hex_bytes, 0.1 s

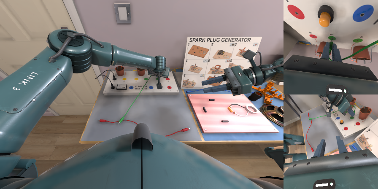R 278 284 297, -80 56 22, 26 -1 97, 36. L 109 379 499, 17 75 64, -97 0 25, 10. Base. Head 0 49. Camera 442, 0 75 66, 100 0 0

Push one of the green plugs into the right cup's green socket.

800800800800800800ABB80B7FC7F7800800800FFF800800800800800
